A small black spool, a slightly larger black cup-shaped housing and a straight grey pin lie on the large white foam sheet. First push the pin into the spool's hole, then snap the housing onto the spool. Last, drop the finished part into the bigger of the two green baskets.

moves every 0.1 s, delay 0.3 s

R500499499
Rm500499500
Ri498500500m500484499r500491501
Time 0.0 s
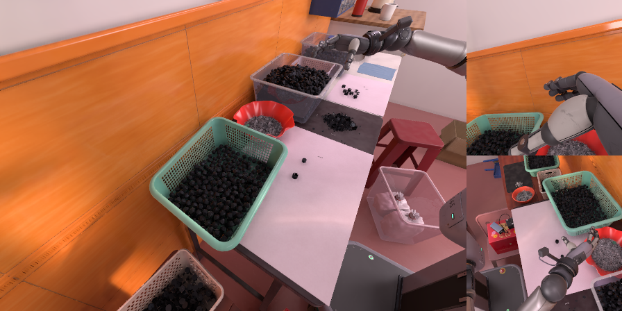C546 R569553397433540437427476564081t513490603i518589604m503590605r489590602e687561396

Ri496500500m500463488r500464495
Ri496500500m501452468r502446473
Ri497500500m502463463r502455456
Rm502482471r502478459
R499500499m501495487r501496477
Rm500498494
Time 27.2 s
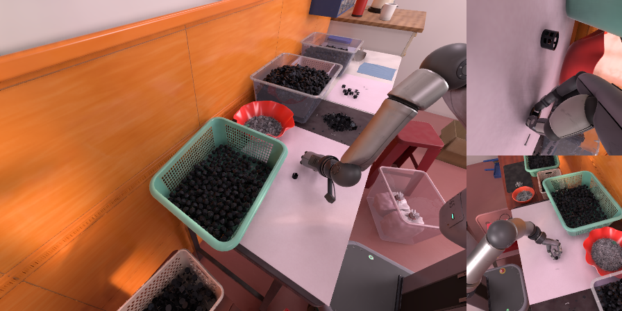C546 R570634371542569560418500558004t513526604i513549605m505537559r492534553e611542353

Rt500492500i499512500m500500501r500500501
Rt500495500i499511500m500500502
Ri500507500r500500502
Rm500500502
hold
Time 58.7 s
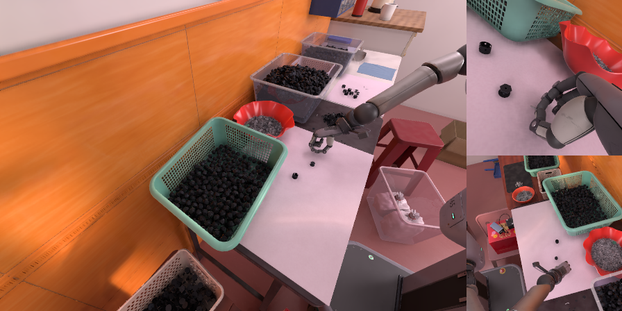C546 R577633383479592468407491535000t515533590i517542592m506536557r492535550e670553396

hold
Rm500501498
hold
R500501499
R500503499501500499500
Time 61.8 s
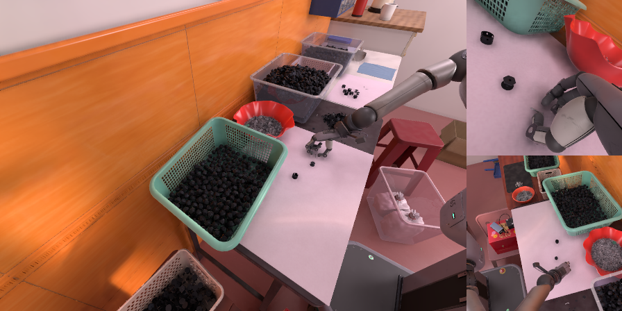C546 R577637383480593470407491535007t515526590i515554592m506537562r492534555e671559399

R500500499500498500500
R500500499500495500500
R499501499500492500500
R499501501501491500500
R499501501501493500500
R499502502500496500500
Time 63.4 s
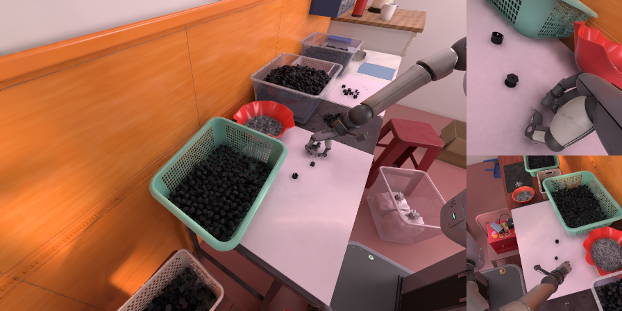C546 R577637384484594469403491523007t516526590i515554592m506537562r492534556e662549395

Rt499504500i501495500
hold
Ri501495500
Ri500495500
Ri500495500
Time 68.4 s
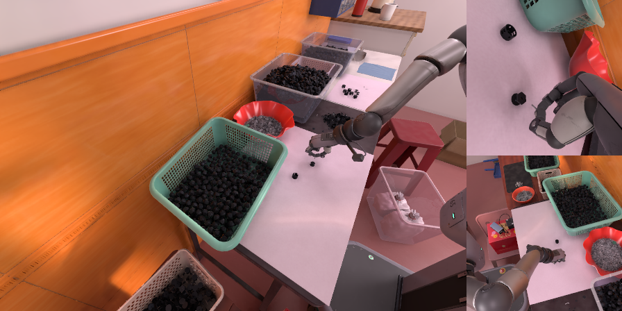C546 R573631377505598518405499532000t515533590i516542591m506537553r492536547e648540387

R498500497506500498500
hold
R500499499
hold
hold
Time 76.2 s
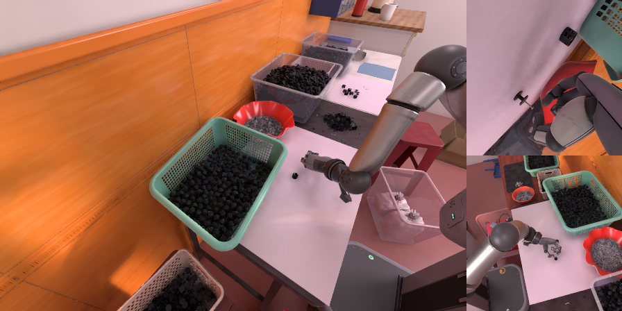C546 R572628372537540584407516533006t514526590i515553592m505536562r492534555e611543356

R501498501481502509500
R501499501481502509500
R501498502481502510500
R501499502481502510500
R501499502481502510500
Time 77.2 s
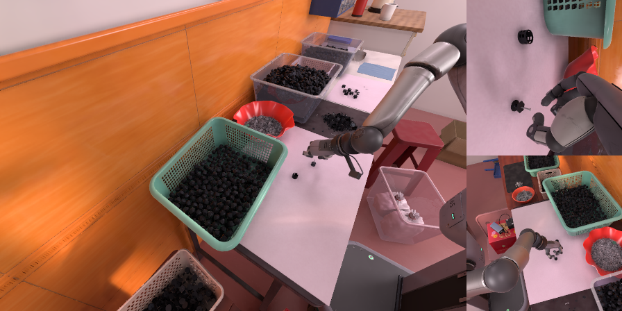C546 R572627372521588542405507532006t514526590i515553592m505536562r492534555e635540380

R501500502482502509500
R501501502483502508500
R501500501486501507500
R501500500490501505500
hold
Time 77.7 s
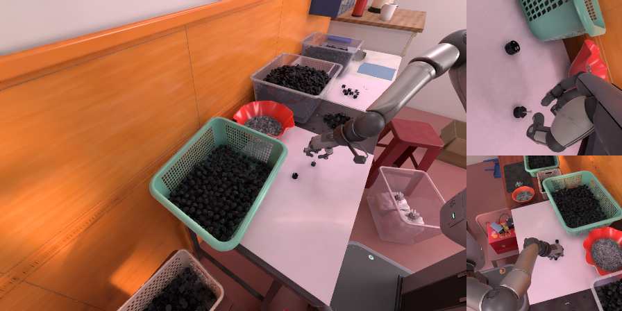C546 R572628373507599514406502533006t514526590i515553592m505536562r492534555e649546391

hold
hold
hold
Rt500503500i500496500
Rt501504500i501495500
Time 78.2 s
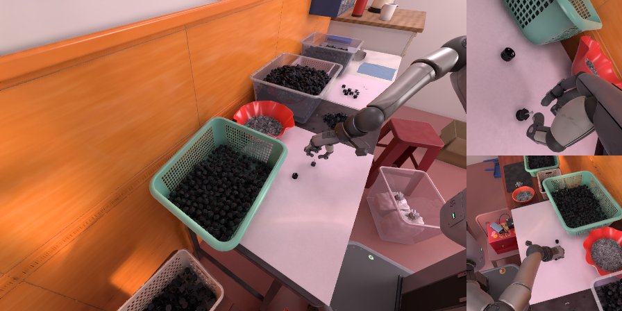C546 R572628373500600500406500534006t514526590i515553592m505536562r492534555e655550395

Ri501495500
Rt500503500i500495500
Rt500502500i501495500
Rt500503500i501495499
Rt500503500i501496499
Rt500504500
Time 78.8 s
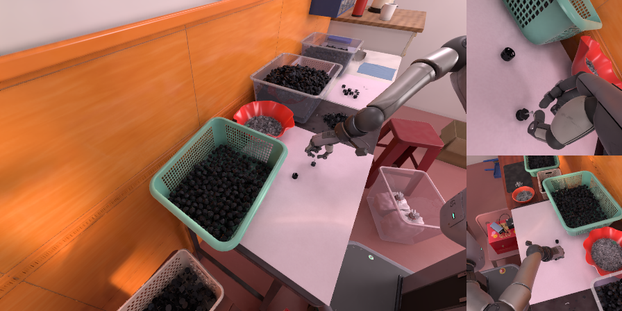C546 R572628373500600500406500534000t515530590i516548592m505537562r492534555e655550395

Rt500504500
Rt500500499
Rt500502498i500497498m500500499r500500499
Rm500500498r500500498
Ri500497499m500500497
Rm500500497r500500498
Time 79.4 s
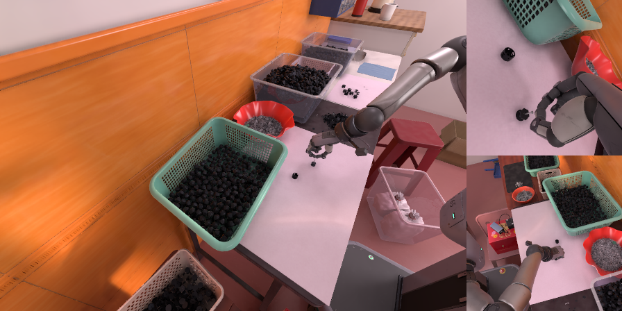C546 R572628373500600500406500534000t514533591i516544592m505537562r492534555e655550395

Rr500500498
Rm500500498
Rr500501498
R499499498r500501499
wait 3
R500502500
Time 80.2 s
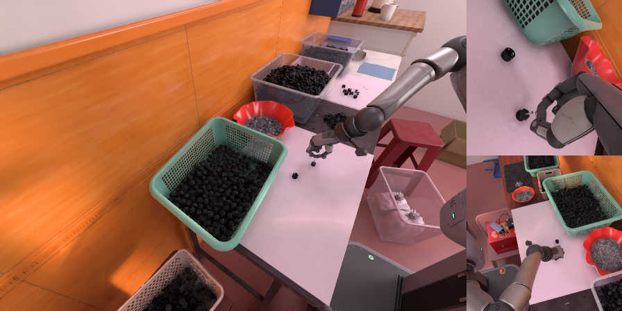C546 R572628372500600500406500534000t514533590i516542592m505537557r492535551e655550395

R500504500t501502499
R500507500
R500508500
R500508499
R500507498i500499499
R500506498t500501499
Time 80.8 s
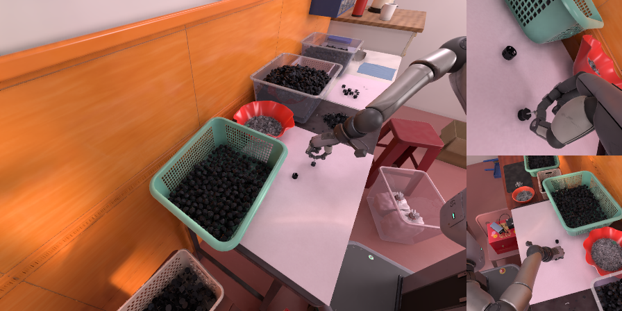C546 R572630373500600500406500534000t515533590i516542592m505537557r492535551e654550395

R500507498
R500507499t501505498i501496498
R500508499t501509496i502493496m500500499r500500499
R500506499t502510495i502492495m500500498r500500498
R500506499
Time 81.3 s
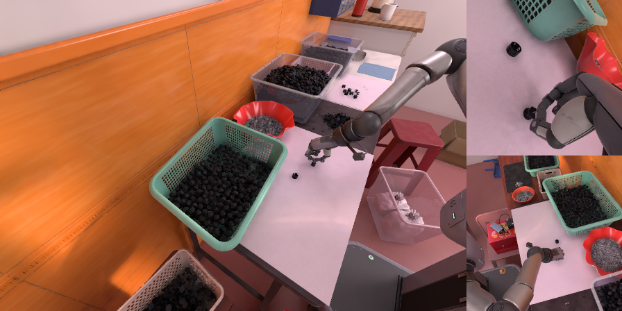C546 R572633372500600500406500534000t515533590i516542591m505537557r492535551e653552395

Rm500500498r500501498
Rm500500498r500501498
Rt501509496
Rm500501498
hold
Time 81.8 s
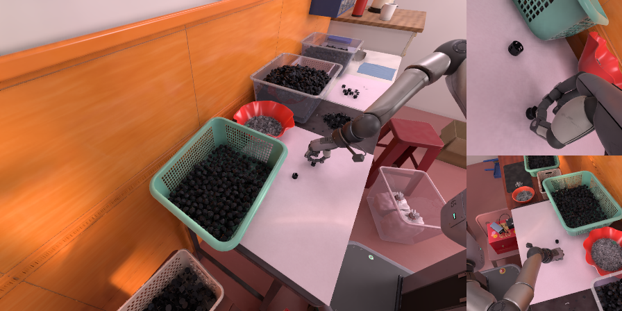C546 R572633372500600500406499534000t515534589i516542590m505537555r492535549e652552396

hold
hold
R500506500
R501507500
R501508500
hold
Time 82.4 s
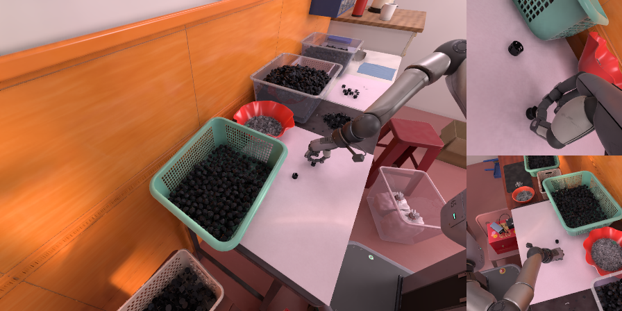C546 R572633372500600500406500534000t515534589i516542590m505538553r492536547e652553396

R500509500
hold
hold
hold
hold
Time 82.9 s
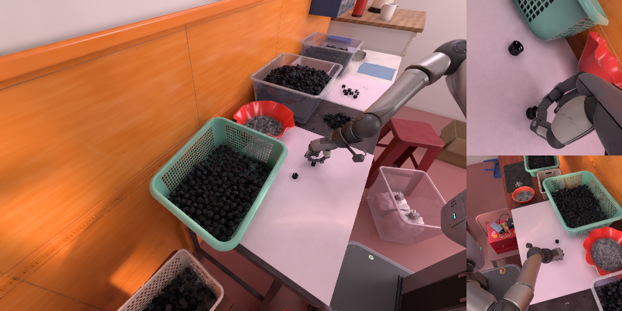C546 R572633372499600500406499534000t515534589i516542590m505538553r492536547e652553396

hold
hold
hold
hold
R501507500
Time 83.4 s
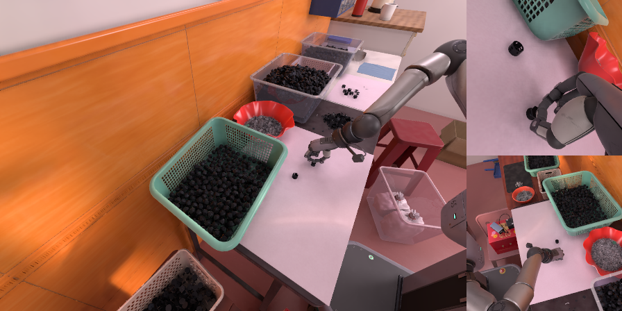C546 R572633372499600500406499534000t515534588i516542589m505538553r492536547e652553396

R501505500
R501501500
R501496500500500500500
R500487498502499502500
R500479496505498504500
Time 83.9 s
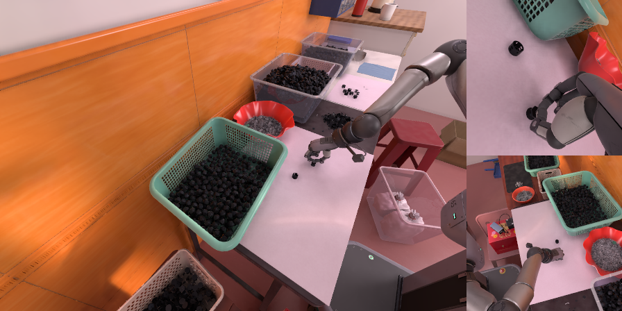C546 R572633372499600500406499534000t515534589i516542589m505538553r492536547e652553396

R499471493507497506500e510491497
R499469492508496507500e511491496
R499473493507496506500e510492497
R500481494506497504500
R500489496
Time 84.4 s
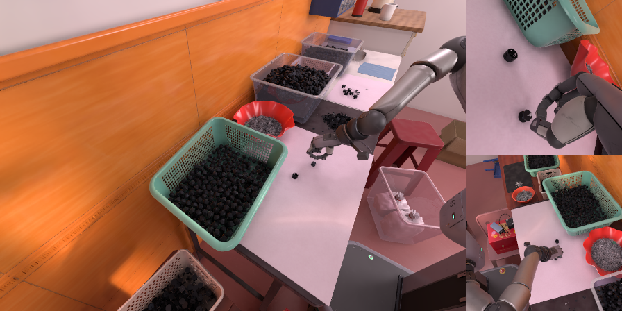C546 R572627371496600505405494532000t514534590i516542591m505538553r492536547e655550395

Rt501507497i501493497m500501499r500501499
Rt500501499i500498499m500501498r500501498
Ri500499499m500500501r499500500
Ri500499499m500499503r500499502
Rm500498503r500499503
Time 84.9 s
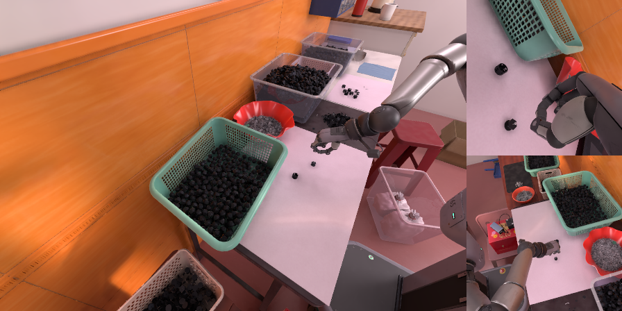C546 R572619370490599512405487528000t514534590i516542591m505538553r492536547e658547393

Rt501499503i500503504m500499502
Rt500486512i497518514m500499503r500499502
Rt495470515i496537515m500500505r500499503
Rt498461511i497541508m500499506r500499505
Rt500468503m500500505r500499505
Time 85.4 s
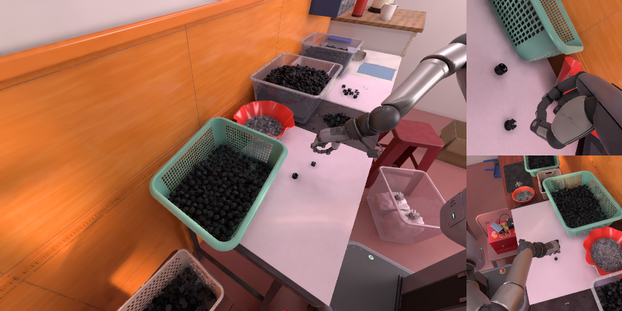C546 R572619370490599512405487528000t514533590i517543592m505537555r492536549e658547393

Rt501482498i500514496r500499504
Ri500505498
Rt500497499
hold
Rt500499500i500503499
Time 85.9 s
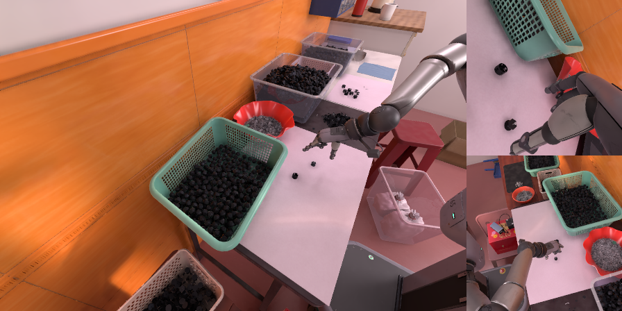C546 R572619370490599512405487528057t513492604i513587605m505536562r492534555e658547393

hold
hold
R497501497503500499500t500502501i500498501
R494502493506500497500t500510501i500489501
R488504488511499494500t500511501i500488501
R484505483515498492500t500513501i500488500
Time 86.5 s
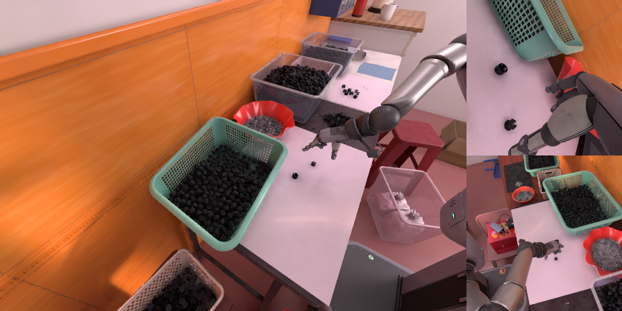C546 R572619370490599512405487528060t513489603i513587604m505536562r492533555e658547393

R481507479518498490500t500512500i500490500
R480508478519498489500t500512500i500489500
R480509478520498489500t500511500i500490500
R479510479520498490500t500508500i500496500
R479512481521498492500t500502500i500497500e452506459
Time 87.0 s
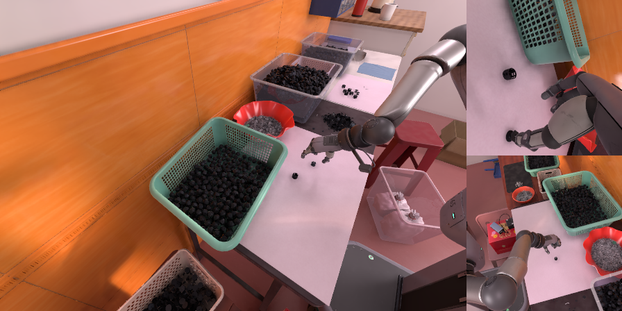C546 R566622364500595532403492524035t513505605i513571606m505536562r492533555e642541385

R478514485521497493500t500502500
R480516489519497495500t500499500i500497500
R483517493515497497500t500502499i500496499m500500499r500500499
R489516496510498499500t500502500i500500499m500500501r500501500
R493514499506499499500i500501500
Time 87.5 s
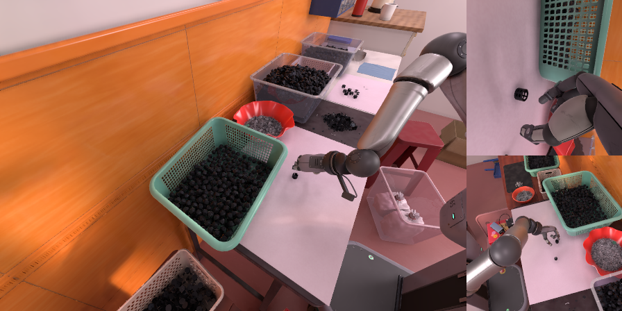C546 R556627357512579560402500519023t513514605i513563606m505536562r492533555e619541367

R497511500m500500501r500500501
R498508500
hold
hold
hold
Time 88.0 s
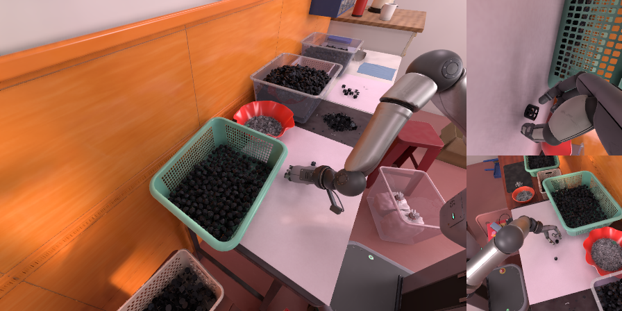C546 R552633357513571570402500517021t513516605i513563605m505536563r492534556e609547358

R501499500
hold
R501499501
hold
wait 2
Rt500505500i500495500
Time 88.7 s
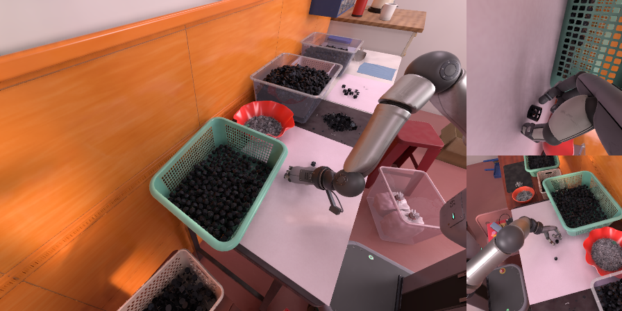C546 R552634357513571570402500517021t513516605i513563605m505536563r492534556e609547358

Rt500506500i500490500
Ri500494500
Rt500505500i500494500
R500500500t500505500i500497500
hold
Rt500503499i501495499m500500499r500500499
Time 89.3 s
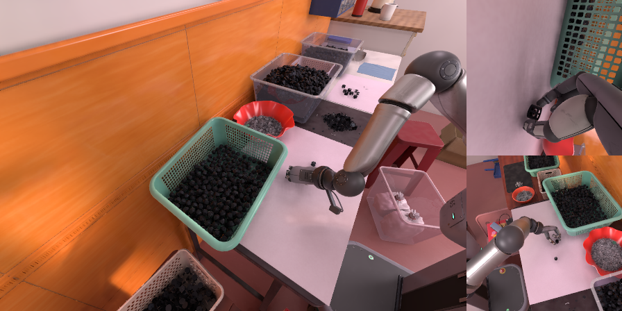C546 R552634357513571570402500517012t513521605i513555606m505536563r492534556e609547358

Rm500500498r500500498
Rt500503499i501495499
Ri500496499m500500498r500500498
Rm500500498
hold
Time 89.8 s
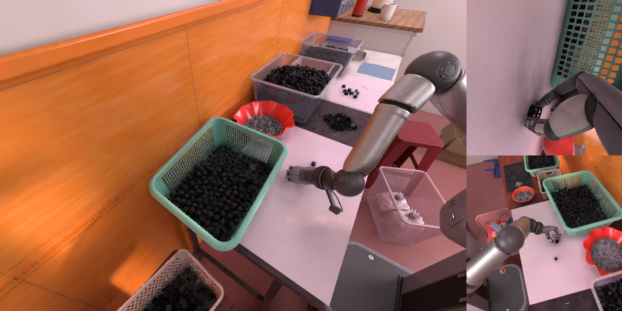C546 R552634357513571570402500517008t513524604i513552606m505536562r492534555e609547358

hold
hold
hold
R501497499499500501500
R502494498498501501500
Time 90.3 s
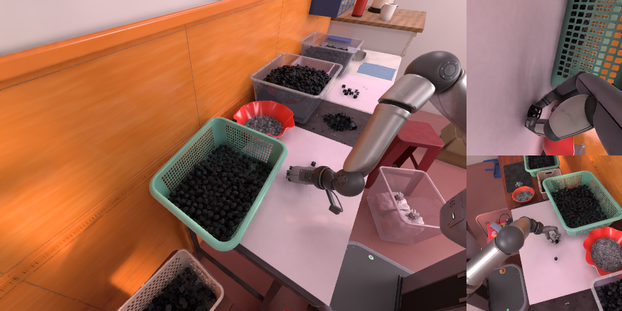C546 R552634357513571570402500517007t513524604i513552605m505536559r492534553e609547358

R503492498494502502500
R504492498490503504500
R505494498485504506500
R506495499482505508500
R506497499480505508500
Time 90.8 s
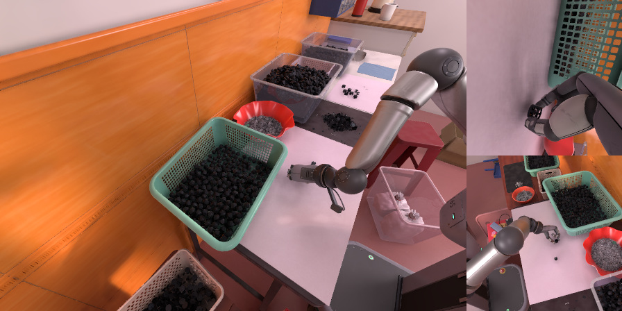C546 R553632357512574566402499519007t513524604i513552605m505536559r492534553e610546360

R506497499479506508500
R505498499479506508500
R506498499479506508500
R506499499479506508500
R506499499479506508500
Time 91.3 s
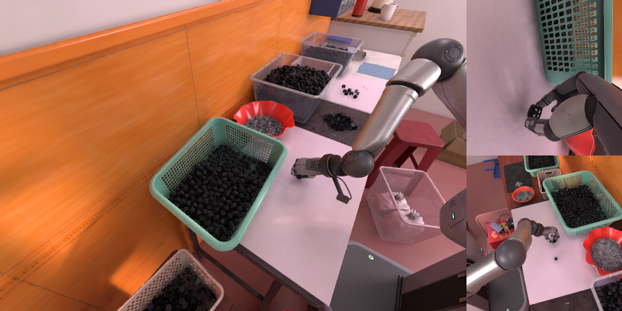C546 R555631355506591541404494528007t513524604i513552605m505536559r492534553e618545370

R506499499479506508500e523514529
R506499499479506509500
R506500499479506509500
R506500498479506508500
R506501498480505508500
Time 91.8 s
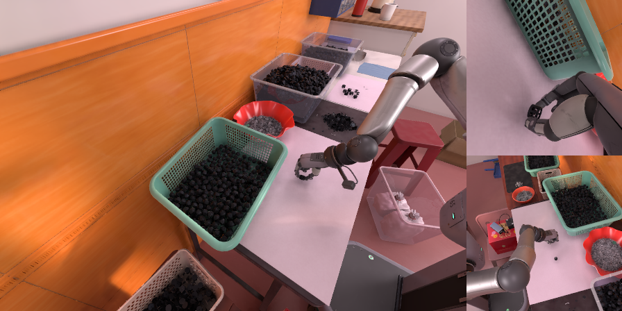C546 R557631354496599509408493539007t513524604i513552605m505536559r492534553e628548382

R506501498480505508500
R506501499479506508500
R506500499479506508500
R506501499479506509500
R505503498480505509500
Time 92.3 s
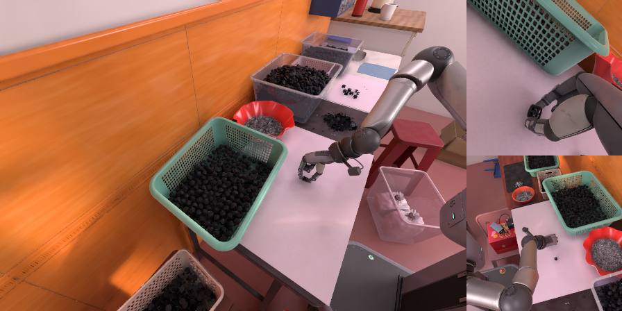C546 R560631353482596478413494549007t513524604i513552605m505536559r492534553e639556393

R504505499480504509500
R503507499482502509500
R502507500486501508500
R502506500490500506500
R500503500495500504500
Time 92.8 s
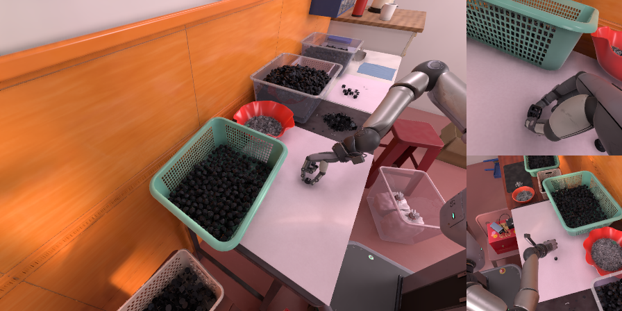C546 R561632351466581452418500557007t513524604i513552605m505536559r492534553e650568401

R500501499
hold
hold
Rt500503500i500498500r500500499
Rt500501500i500499500r500500499
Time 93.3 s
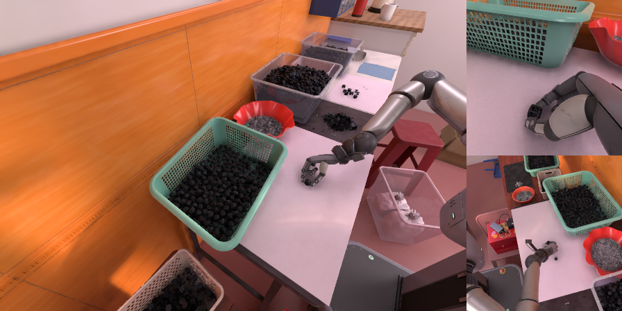C546 R562634351460572443418500557007t513524604i513552605m505536559r492534553e656577403

Rt500499500i500501500r500500501
Rt500497500i500502500r500500501
Rt500496500i500503500
Rt500495500i500504500
Rt500492500i500509500m500500502r500500501
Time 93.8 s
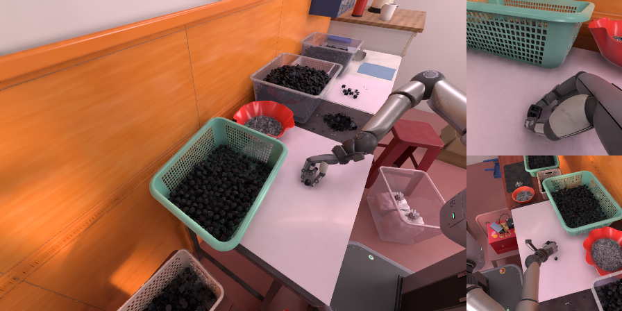C546 R562634351460572443418500557009t513523605i513553606m505536559r492534553e656577403

hold
Rr500500502
Rm500500502
hold
hold
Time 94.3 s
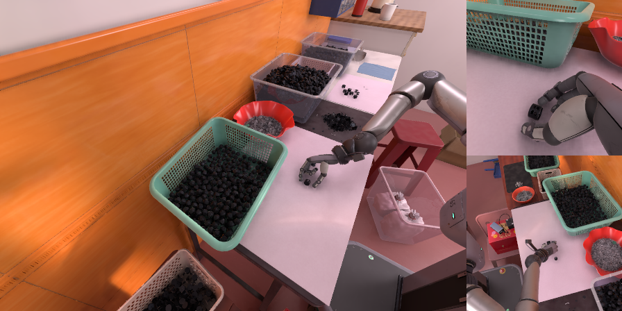C546 R562634351460572443418500557021t513515605i513562606m505536561r492534554e656577403

hold
hold
R499499499502500498500
R499498498505500497500
R499497498509501494500t500501500e486485495
R499497497513500491500
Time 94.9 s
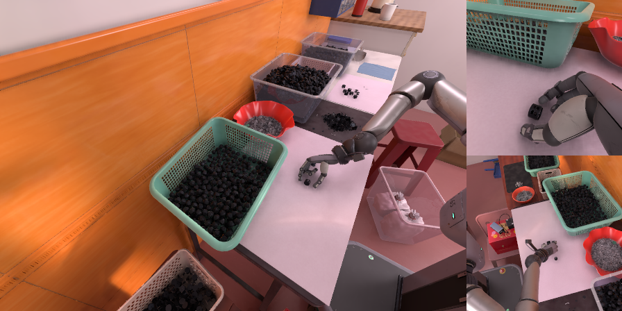C546 R562634351460572443418500557023t513514605i513563606m505536562r492534555e656577403

R498496497516500489500
R497496497517500488500
R498497497518501488500e471471483
R498496496518501488500
R498497496518500488500
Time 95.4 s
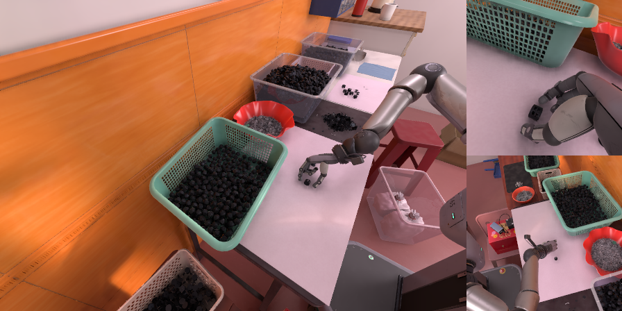C546 R561633351468583454418500557022t513515605i513563606m505536562r492534555e649569401

R497496496518500488500
R498497496518500487500
R498497496518501487500
R498498496518500488500
R497499496518500488500e473489473
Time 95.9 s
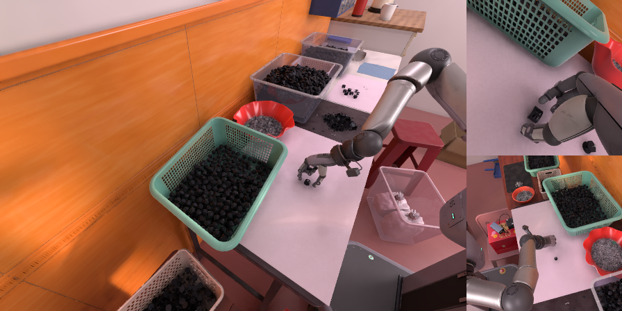C546 R561632351483596477418500558022t513515605i513563606m505536562r492534555e636556392

R497500496518500488500
R498501496517500488500
R498501497518500488500
R498501497518500488500
R498502497518500488500
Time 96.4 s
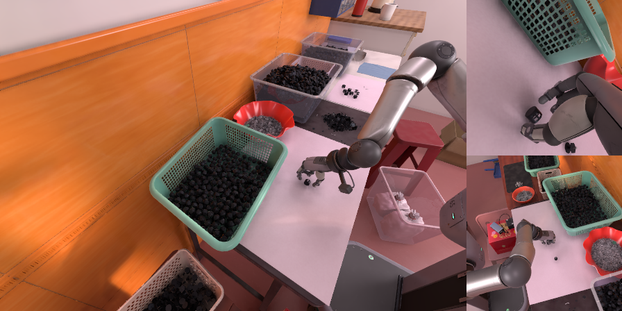C546 R560632350505600507419500558022t513515605i513563606m505536562r492534555e623548379

R498502496518500488500
R498503496517500488500
R499503497517500488500
R499503497517500488500
R499502497516500489500
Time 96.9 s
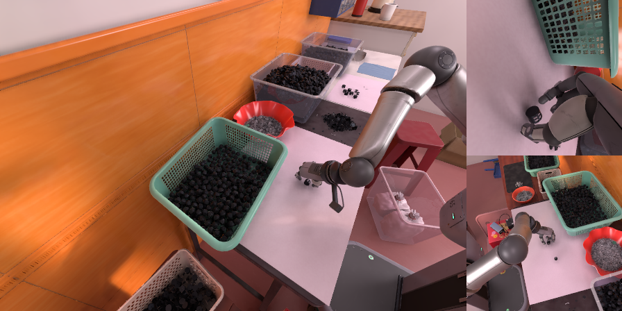C546 R560633350524591534419500558022t513515605i513563606m505536562r492534555e612548366

R499501497513500491500
R499501498509500494500
R500501500505500497500
hold
hold
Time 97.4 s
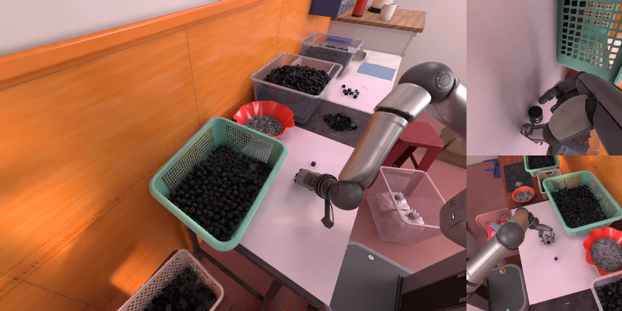C546 R560633349539574554419500558022t513515605i513563606m505536562r492534555e604551353

R500499499
hold
Rt500505500i500494500
Rt500511500i500493500
hold
Rt500505500i500493500
Rt500500499i500496499
